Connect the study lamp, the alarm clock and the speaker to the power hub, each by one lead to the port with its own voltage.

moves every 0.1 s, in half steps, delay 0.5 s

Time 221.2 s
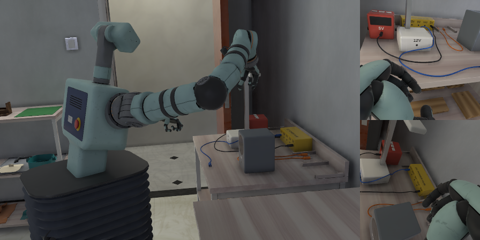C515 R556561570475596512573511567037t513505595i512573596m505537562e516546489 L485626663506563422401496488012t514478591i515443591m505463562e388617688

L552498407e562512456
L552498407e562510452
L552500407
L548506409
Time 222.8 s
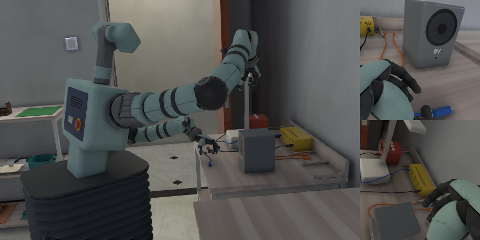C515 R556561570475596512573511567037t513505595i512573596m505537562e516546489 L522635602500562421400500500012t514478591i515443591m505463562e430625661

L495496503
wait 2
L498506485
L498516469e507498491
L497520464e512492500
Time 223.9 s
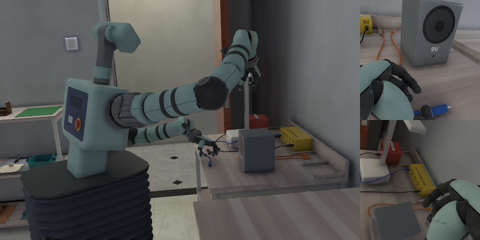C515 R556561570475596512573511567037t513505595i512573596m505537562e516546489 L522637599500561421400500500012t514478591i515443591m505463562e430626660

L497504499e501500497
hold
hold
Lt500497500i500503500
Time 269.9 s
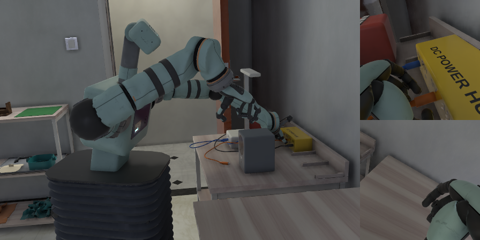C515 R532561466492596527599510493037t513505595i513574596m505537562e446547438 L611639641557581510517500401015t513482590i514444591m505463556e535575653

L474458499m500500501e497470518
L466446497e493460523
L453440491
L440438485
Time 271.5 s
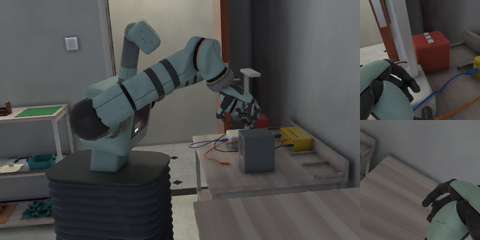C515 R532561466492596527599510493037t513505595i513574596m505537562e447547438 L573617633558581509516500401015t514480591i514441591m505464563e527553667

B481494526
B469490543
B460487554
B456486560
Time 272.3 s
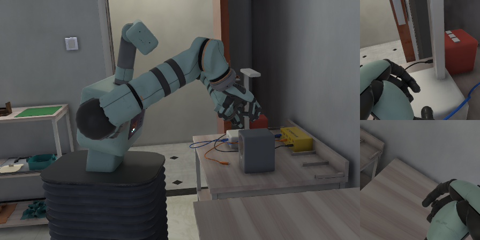C515 R533562474489596526599511501037t513505595i513574596m505537562e448547440 L557618643556582514525500403015t514480591i514441591m505464563e512552674

hold
hold
hold
hold
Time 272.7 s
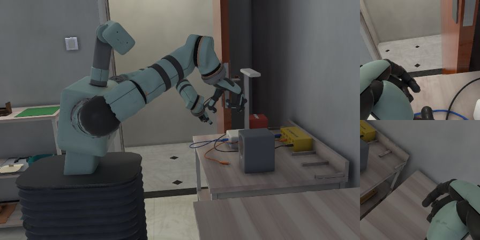C515 R528561491486596524598510518037t513505595i513574596m505537562e453547443 L523617662554581523541499409015t514480591i514441591m505464563e475552685

hold
hold
hold
hold
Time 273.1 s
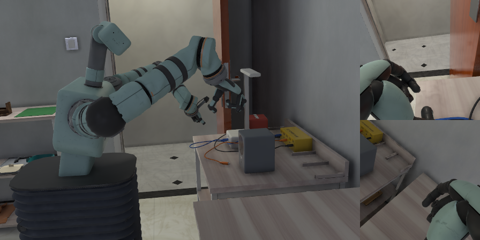C515 R529562494485596523597510521037t513505595i513574596m505537562e454547444 L518617665552581525544500410015t514480591i514441591m505464563e468553686

hold
R509506527504500500500 L501502474501508497500t500499500i500501500
R521518555510500501500 L503506447501516495500t500498499m500500499
R534526573514500501500 L506508431503524493500t500494498i501505498m500500498
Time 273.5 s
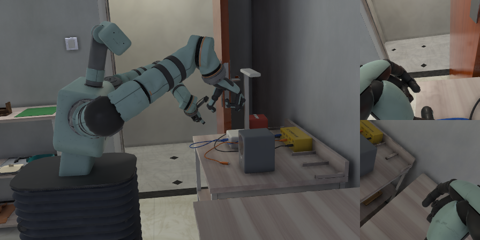C515 R527561494485596523597510521037t513505595i513574596m505537562e453547444 L517617664553581525544500410015t514480591i514441591m505464563e468552686

R541530585519500500500 L507510426502530492500t500499500i500501500m500500499
R541532589521502499500 L507510426501532490500t500496499i501505499m500500498
R539530589521502499500 L506510427501532490500t500501501i500500501m500500501
R538530591523500500500 L505510425501532490500t500502501i500499501
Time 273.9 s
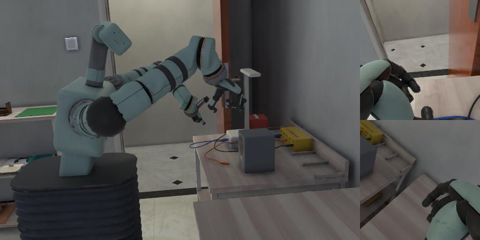C515 R529562497485596525597510521037t513505595i513574596m505537562e455548444 L518617662554581524542500409015t514480591i514441591m505464563e469553685

R540532590523500500500 L506510424501532490500
R540534590521502499500 L506510424501532490500
R540532590521502499500 L507508426498532489500
R540532590521502499500 L506510427497534490500
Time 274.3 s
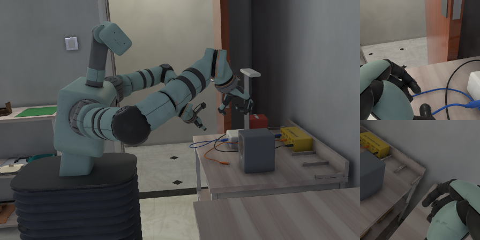C515 R537568512484592535597509522037t513505595i513574596m505537562e468556450 L520620648561578515525500403010t514476590i514444591m505464562e477556678

R540532590521502499500 L506510427497534490500
R540532590523502500500 L508512428497532490500
R541534589523502500500 L512516430497532490500
R540536588521502499500 L514526441497530490500
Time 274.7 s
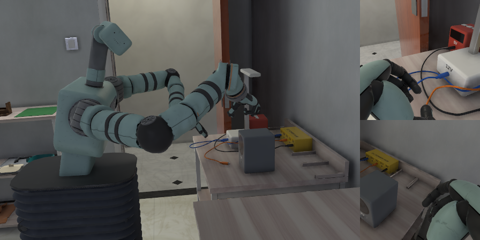C515 R547577535483585550597506523037t513505595i513574596m505537562e480565459 L523623629569572499498501400012t514478591i515443592m505464562e483561669

R539536589521502499500 L516532453497528490500
R535536579518502499500 L515532470497520495500
R528538563516502500500 L512528488498512497500
R515538537513502499500 L505516497
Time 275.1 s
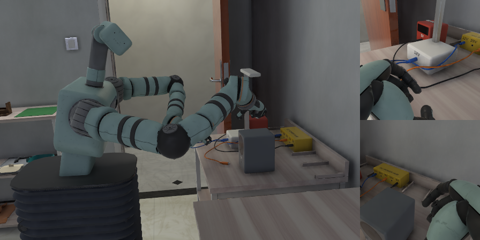C515 R556584555482575563597504524037t513505595i513574596m505537562e490574473 L525626612572567480473500404012t514478591i515443592m505464562e487568663

R505534516 L500502500
R501520502503502498500
R498504501502502499500
hold
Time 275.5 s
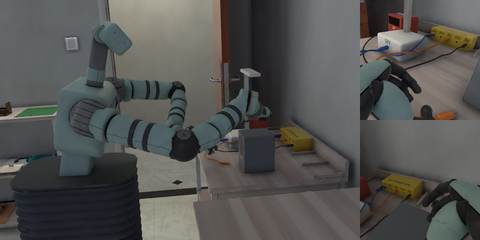C515 R565592574481565573597502524037t513505595i513574596m505537562e496583489 L529632600570562465455500411012t514478591i515443592m505464562e488574659

hold
hold
hold
R498496497
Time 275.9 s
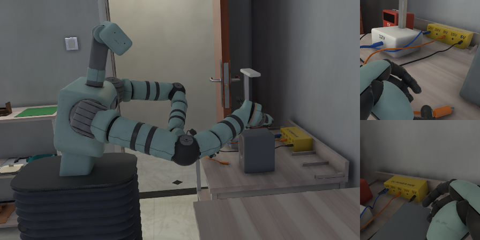C515 R568599580481560578597500523037t513505595i513574596m505537562e496588494 L530635600570561463453500412012t514478591i515443592m505464562e488575658

R497496495 L497496499
hold
hold
hold
L511508491
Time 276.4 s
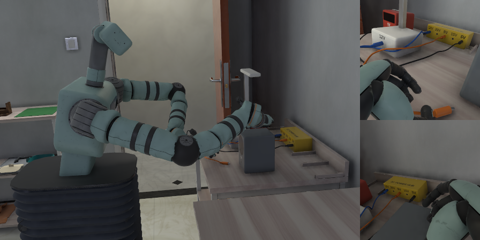C515 R568599580482560578597500523037t513505595i513574596m505537562e496588494 L530635600570562463453500412012t514478591i515443592m505464562e488575659

L524518486
L529520483500502500500
L528518484
L517518490
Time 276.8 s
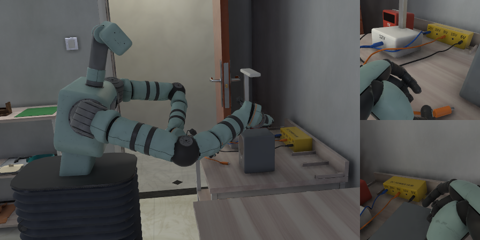C515 R568599579482560578597500523037t513505595i513574596m505537562e496588494 L530635600570562463453500412012t514478591i515443592m505464562e488575659

L507520496
L502516496
L499512498
hold
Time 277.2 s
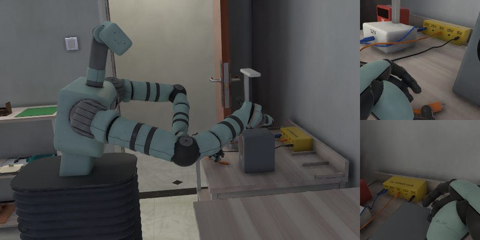C515 R568599579482560578597500523037t513505595i513574596m505537562e496588494 L535639597569562463453500412012t514478591i515443592m505464562e489577655

hold
hold
Lt500497500i500503500
Lt500495500i500505500
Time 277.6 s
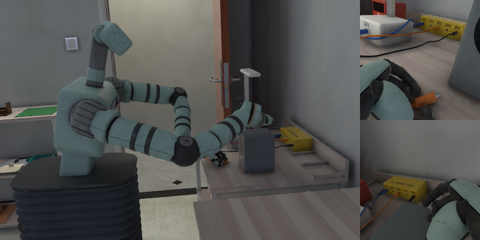C515 R568599579482560578597500523037t513505595i513574596m505537562e496588494 L538643595570561463453500412012t514478591i515443592m505464562e490579652

Li500505500
Lt500498500i501505500
Lt500502500i501505500
Li501505500
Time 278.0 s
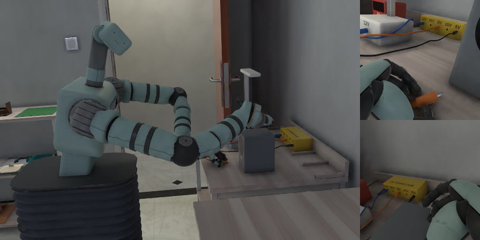C515 R568599579482560578597500523037t513505595i513574596m505537562e496588494 L537644596569562463453500412012t514478591i515443592m505464561e490580652

Li500505500
Li500505500
Lt500498499i500502499
Lt501494498i501504497m500499500
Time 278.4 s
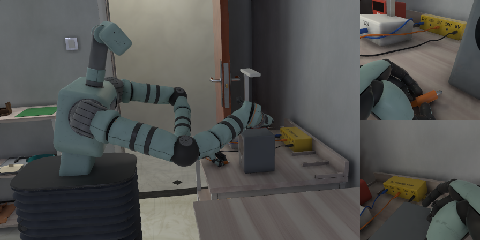C515 R568599579482560578597500523037t513505595i513574596m505537562e496588494 L537644596569562463452500412005t514474591i515449592m505464561e490580652

Lt501490496i502507495m500500498
Lt501489496i502509495m500500497
hold
Lt501490496m500500497
